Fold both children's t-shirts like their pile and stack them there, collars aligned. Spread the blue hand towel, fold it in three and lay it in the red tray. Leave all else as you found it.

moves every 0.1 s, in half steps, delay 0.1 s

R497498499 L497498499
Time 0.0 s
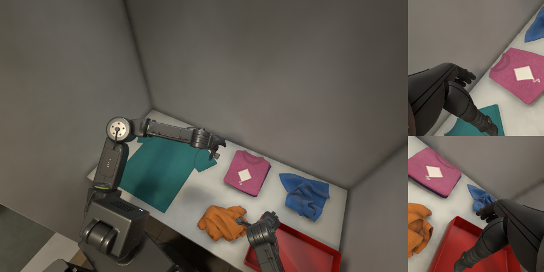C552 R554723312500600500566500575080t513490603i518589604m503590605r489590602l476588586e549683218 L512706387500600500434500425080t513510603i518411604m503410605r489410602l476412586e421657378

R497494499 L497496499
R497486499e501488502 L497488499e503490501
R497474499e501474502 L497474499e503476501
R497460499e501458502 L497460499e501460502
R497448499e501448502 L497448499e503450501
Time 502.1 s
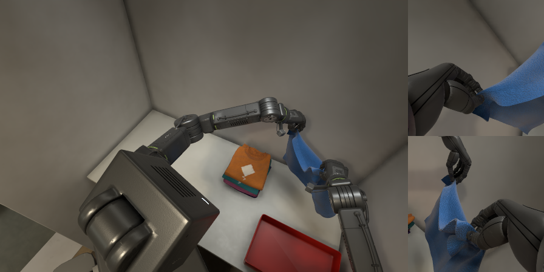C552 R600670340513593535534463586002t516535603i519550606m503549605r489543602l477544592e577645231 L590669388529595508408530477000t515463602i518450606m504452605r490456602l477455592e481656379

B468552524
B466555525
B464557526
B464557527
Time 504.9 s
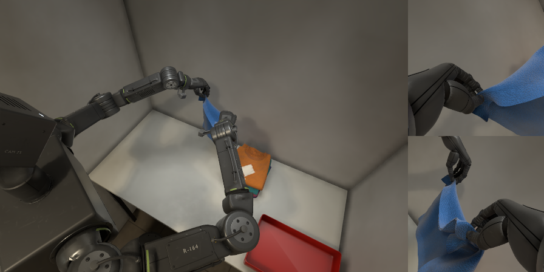C552 R517669396507593537517463591002t517535603i519550606m503549605r489543602l477544592e517645283 L498669440528595513414531459000t514463602i518450606m504452605r490456602l477455592e395656410

R481498481500490500500 L505496485502508499500
R470498467500484500500 L508496476501514497500
R462498458500478500500 L513496468501516497500
R456498452500474500500 L514498463501520497500
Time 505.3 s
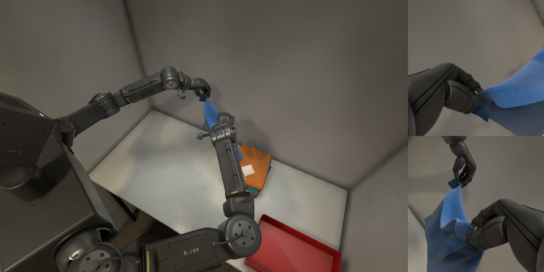C552 R515669394505593537513463592002t517535603i519550606m503549605r489543602l477544592e518645281 L499669439529595513413531463000t514463602i518450606m504452605r490456602l477455592e395656410

R455498450500472500500 L514498463501520497500
R455498450500472500500 L515498464501522497500
R453498451500472500500 L515498464501520497500r500501500
R451498453500472500500 L515498464501520497500
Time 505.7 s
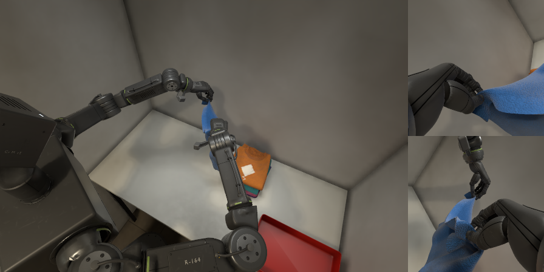C552 R507669385499593537497463593002t517535603i519550606m503548605r489543602l477544592e519645274 L502669432532594509409533475000t514463602i518450606m504452605r490456602l477455592e396657409

R451498453500472500500 L515498464501520497500
R453500451500472500500e506490468 L515498464501522497500
R453500451499472503500 L515498464500522496500
R453498451499472503500 L515498464500522496500m500505498
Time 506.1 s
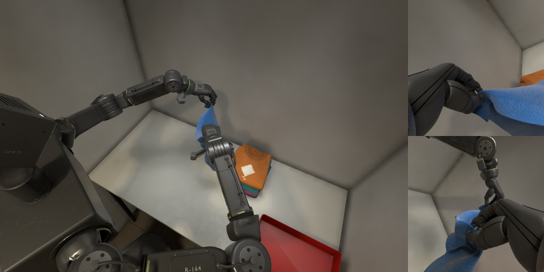C552 R498669377494593537482462591002t518535603i519550606m503548605r489543602l477544592e521644267 L505669426534594505407534487000t515463602i518450606m504453604r490457602l477455592e398657409

R453498451498472501500 L515498464500520496500
R453498451500472500500 L515496464501520497500
R454498453500472500500 L515496464499520498500
R454498453500472500500 L514498465499522498500
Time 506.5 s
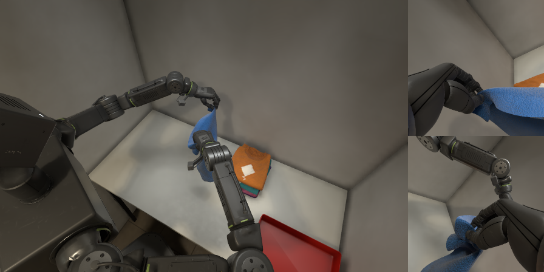C552 R491669369487593535467463587002t518535603i519550606m503548605r489543602l477544592e521643262 L508669420536593501407536498000t515463602i518450606m503453605r490457602l477455592e400657408

R455498455500474500500 L514498465499522498500t500485493
R460498462500478500500 L511498469501518497500
R468498468500482500500 L508498476501514497500
hold
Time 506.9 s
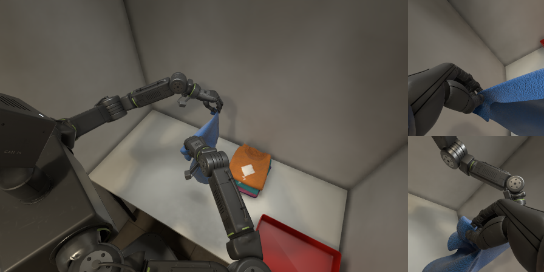C552 R484669362483593533455462581001t518535603i519550606m503547605r489543602l477544592e521644258 L511669415537593496408537509000t515463602i519450606m503453605r490457602l477455592e403657407

R489498490498494501500
hold
hold
L500498500
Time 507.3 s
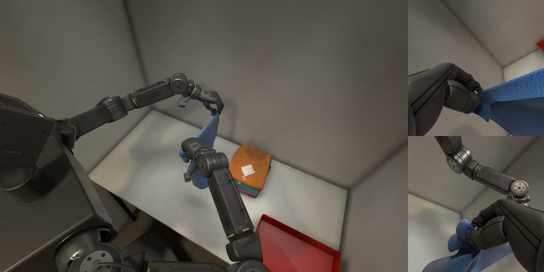C552 R482669360481593532452463580001t518535603i518550606m503547605r489543602l477544592e521645257 L511669413537593495408538512000t515463602i519450606m503453605r490457602l477455592e403658406

hold
hold
hold
hold
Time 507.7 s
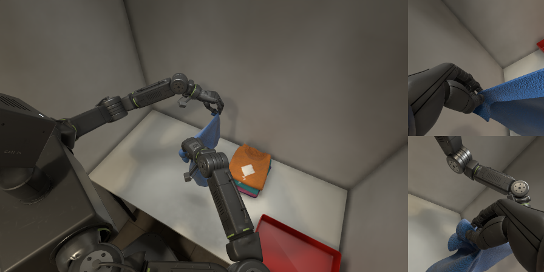C552 R482669360481593532452463580001t518535603i518550606m503547605r489543602l477544592e521645257 L511669413537593495408538512000t515463602i519450606m503453605r490457602l477455592e404658406

hold
hold
hold
hold
